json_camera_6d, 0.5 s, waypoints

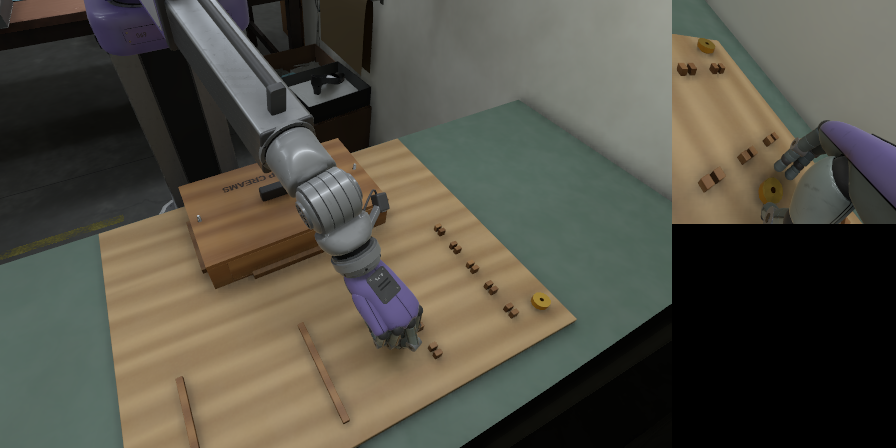R 81 155 580, 0 66 75, 71 53 -46, 34, tips 15 23 122, 23 72 123, 6 72 123, -9 32 78, -19 32 71. Base. Camera 1384, 0 -66 -75
{"arm": {"position": [0.081, 0.155, 0.580], "rotation": [0.707, -0.533, 0.466, 0.707, 0.532, -0.465], "gripper": 0.034, "thumb": [0.015, 0.023, 0.122], "index": [0.023, 0.072, 0.123], "middle": [0.006, 0.072, 0.123], "ring": [-0.009, 0.032, 0.078], "little": [-0.019, 0.032, 0.071]}, "base": [0.000, 0.000, 0.000]}

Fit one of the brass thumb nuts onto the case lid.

{"arm": {"position": [0.080, 0.165, 0.591], "rotation": [0.707, -0.532, 0.466, 0.707, 0.532, -0.465], "gripper": 0.021, "thumb": [0.015, 0.029, 0.122], "index": [0.023, 0.065, 0.123], "middle": [0.006, 0.066, 0.123], "ring": [-0.008, 0.031, 0.077], "little": [-0.018, 0.033, 0.071]}, "base": [0.000, 0.000, 0.000]}
